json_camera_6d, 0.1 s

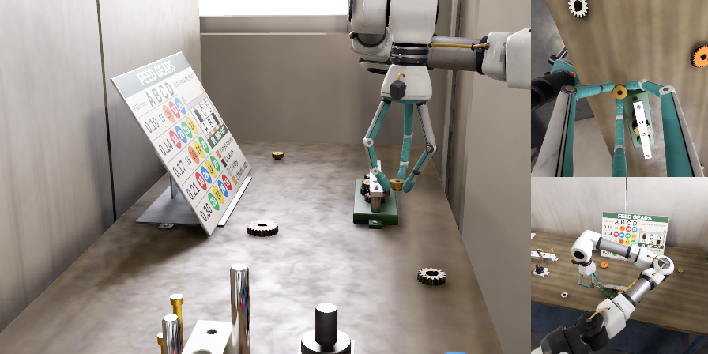R 227 11 1151, -4 97 26, -62 -22 75, 24, tips 0 -17 199, 16 9 199, -17 10 199. Base. Camera 1324, -1 -96 -28
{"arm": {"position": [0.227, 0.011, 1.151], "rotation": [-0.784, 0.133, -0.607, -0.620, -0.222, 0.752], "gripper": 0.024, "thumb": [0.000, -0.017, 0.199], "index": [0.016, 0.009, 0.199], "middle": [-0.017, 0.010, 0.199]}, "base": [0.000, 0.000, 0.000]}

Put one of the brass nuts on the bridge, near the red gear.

{"arm": {"position": [0.218, -0.012, 1.170], "rotation": [-0.355, 0.233, -0.906, -0.934, -0.127, 0.334], "gripper": 0.009, "thumb": [0.000, -0.007, 0.196], "index": [0.003, 0.002, 0.195], "middle": [-0.004, 0.003, 0.194]}, "base": [0.000, 0.000, 0.000]}
